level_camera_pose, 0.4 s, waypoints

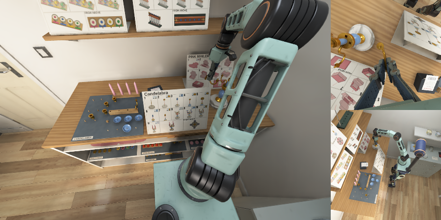R 289 437 598, 0 100 1, -73 0 -68, 7. Base. Head -7 53. Camera 716, 0 80 60, 100 0 0
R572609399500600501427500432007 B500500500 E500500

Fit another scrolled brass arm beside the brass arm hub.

R601618394501600500405501470000
